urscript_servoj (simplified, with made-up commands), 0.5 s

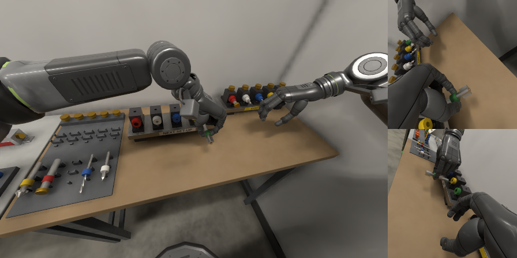R joints 94 84 -58 95 134 -80 -46, 457 -366 97, 0 27 -96, 44 86 25, 40, tips 15 19 125, 23 74 125, 6 75 125, -10 40 66, -21 39 60. L joints 121 8 -88 89 109 -58 -9, 458 -149 75, 2 1 -100, -1 100 1, 4, tips 15 -34 124, 16 -62 125, 7 -45 63, -10 -43 56, -22 -42 51. Torso joints 119. Base. Head -15 31. Camera 217 -26 363, 66 -22 -72, -24 -97 7
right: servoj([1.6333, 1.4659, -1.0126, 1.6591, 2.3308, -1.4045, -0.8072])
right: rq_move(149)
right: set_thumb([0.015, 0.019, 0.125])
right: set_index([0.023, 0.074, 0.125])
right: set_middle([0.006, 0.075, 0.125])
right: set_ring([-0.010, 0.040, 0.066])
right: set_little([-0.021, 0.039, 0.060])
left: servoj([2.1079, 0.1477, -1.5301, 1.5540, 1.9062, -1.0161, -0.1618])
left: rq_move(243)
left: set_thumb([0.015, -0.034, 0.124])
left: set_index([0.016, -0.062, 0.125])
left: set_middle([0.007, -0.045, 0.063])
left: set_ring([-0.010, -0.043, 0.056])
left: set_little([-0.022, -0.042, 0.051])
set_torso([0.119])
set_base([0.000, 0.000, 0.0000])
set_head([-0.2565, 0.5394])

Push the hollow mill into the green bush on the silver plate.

right: servoj([1.6360, 1.4658, -1.0108, 1.6617, 2.3305, -1.4050, -0.8030])
right: rq_move(148)
right: set_index([0.024, 0.074, 0.125])
right: set_ring([-0.009, 0.040, 0.066])
right: set_little([-0.021, 0.039, 0.059])
left: servoj([2.0899, -0.0168, -1.5193, 1.3312, 1.9018, -1.0285, -0.2272])
left: rq_move(255)
left: set_thumb([0.017, -0.052, 0.117])
left: set_index([0.018, -0.045, 0.119])
set_base([0.000, 0.000, -0.0001])
